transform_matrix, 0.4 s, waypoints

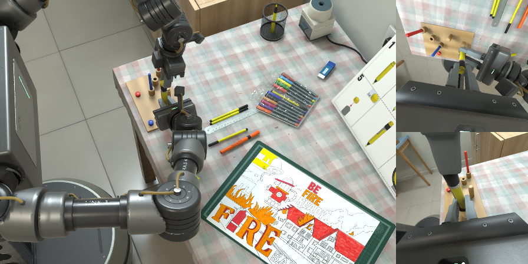R 482 115 830, -17 85 -50, 98 19 0, 15. L 489 118 927, -17 -3 -98, 15 -99 0, 15. Base. Camera 398 -760 2107, 10 51 -86, 98 -20 0
right matrix: -0.095 0.981 -0.169 0.482 0.493 0.194 0.848 0.115 0.865 -0.002 -0.502 0.830; gripper: 0.015
left matrix: 0.974 0.146 -0.171 0.489 0.144 -0.989 -0.025 0.118 -0.173 0.000 -0.985 0.927; gripper: 0.015
base: 0.000 0.000 0.000

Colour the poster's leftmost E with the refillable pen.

right matrix: -0.098 0.981 -0.169 0.482 0.493 0.196 0.848 0.115 0.865 0.000 -0.502 0.830; gripper: 0.000
left matrix: 0.975 0.147 -0.167 0.489 0.145 -0.989 -0.023 0.118 -0.169 -0.002 -0.986 0.931; gripper: 0.000
